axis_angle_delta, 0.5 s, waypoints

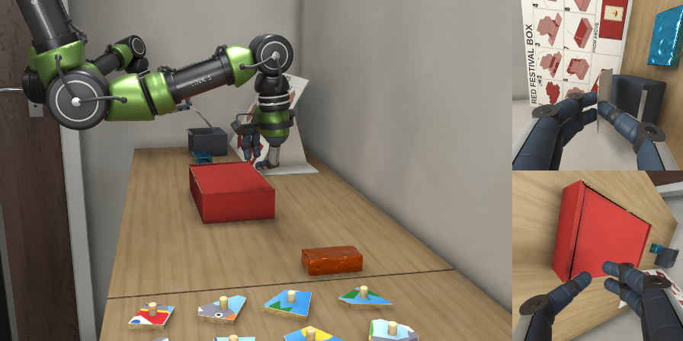R 519 -130 136, -14 62 -77, -34 70 62, 13, tips 0 -16 145, 12 14 146, -12 15 147. L 410 476 169, 88 -1 -47, -47 -3 -88, 0, tips 0 7 145, 12 -7 146, -12 -5 146. Base. Camera 319 -1171 394, 18 95 -26, 98 -19 0

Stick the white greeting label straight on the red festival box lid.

right position: 0.0 -0.1 0.0; gripper: 1.3; thumb: 0.0 0.0 0.0; index: 0.0 0.0 0.0; middle: 0.0 0.0 0.0
left position: 3.9 -16.1 1.9; rotation: 0.06 1.00 -0.07 14.0; gripper: 0.1; thumb: 0.0 -1.1 -0.5; index: 0.0 0.9 -0.4; middle: 0.0 0.9 -0.4
base: 0.0 0.0 0.0
